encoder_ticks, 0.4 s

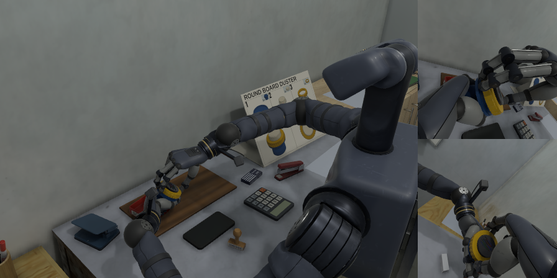R joints 71 40 -80 111 55 -27 15, 535 31 973, 33 41 -85, 34 79 51, 60, tips 15 9 125, 24 83 125, 6 84 125, -10 40 61, -21 40 55. L joints 26 21 -25 93 88 -56 23, 532 6 921, -33 -89 -31, -94 34 1, 0, tips 15 -46 120, 23 -55 122, 5 -46 121, -10 -43 55, -22 -42 51. Torso joints 663. Camera -23 788 1678, 43 -75 -50, -86 -51 1
2855,2502,1134,3311,2669,1746,2219,60,15,9,125,24,83,125,6,84,125,-10,40,61,-21,40,55,2343,2293,1768,3103,3051,1409,2308,0,15,-46,120,23,-55,122,5,-46,121,-10,-43,55,-22,-42,51,663

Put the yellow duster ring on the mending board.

2950,2495,1048,3235,3143,1788,1653,45,18,51,114,22,61,121,5,60,119,-10,41,57,-21,41,52,2379,2296,1755,3066,3082,1349,2300,0,7,-59,114,22,-48,120,5,-45,121,-10,-43,55,-21,-41,51,663
